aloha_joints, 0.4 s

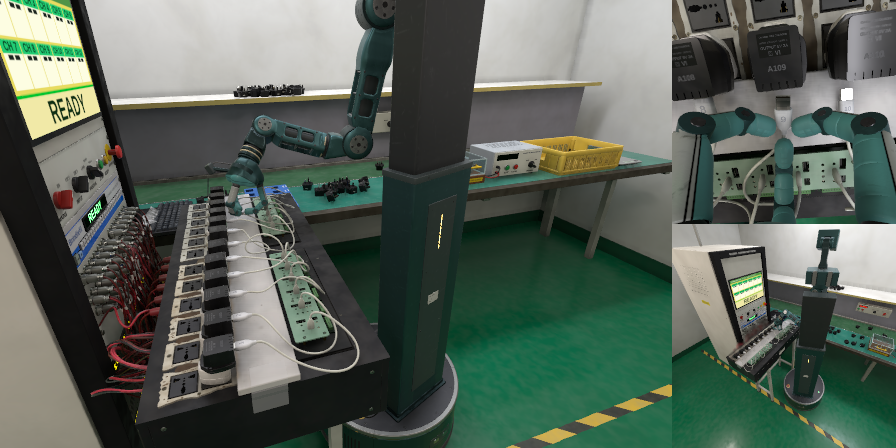R joints -62 4 103 36 -76 118, 210 387 157, 7 19 -98, 54 -83 -12, 16, tips 0 -18 137, 15 9 136, -13 7 135. Torso joints 791. Base. Camera -684 745 540, 72 -56 -41, -62 -79 -2
[-1.082, 0.076, 1.805, 0.636, -1.327, 2.053, 0.11, 0.000, -0.018, 0.137, 0.015, 0.009, 0.136, -0.013, 0.007, 0.135, 0.791, 0.000, 0.000, 0.000]

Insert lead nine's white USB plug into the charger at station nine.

[-1.085, 0.086, 1.796, 0.633, -1.324, 2.056, 0.08, 0.000, -0.015, 0.135, 0.012, 0.006, 0.135, -0.013, 0.007, 0.135, 0.791, 0.000, 0.000, 0.000]
